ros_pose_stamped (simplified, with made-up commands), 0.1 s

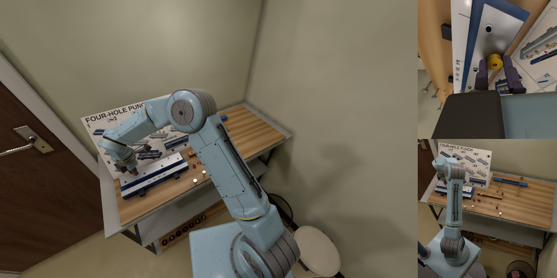R 430 411 84, 0 1 -100, 63 78 0, 25. Head -12 45. Camera 19 168 642, 69 -14 -71, -20 -98 0
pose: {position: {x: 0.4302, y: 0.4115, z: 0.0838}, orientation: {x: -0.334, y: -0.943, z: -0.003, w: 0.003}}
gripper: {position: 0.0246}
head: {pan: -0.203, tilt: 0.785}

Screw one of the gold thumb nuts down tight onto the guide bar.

pose: {position: {x: 0.4280, y: 0.4161, z: 0.0828}, orientation: {x: -0.541, y: -0.841, z: 0.001, w: 0.002}}
gripper: {position: 0.0000}
head: {pan: -0.202, tilt: 0.786}
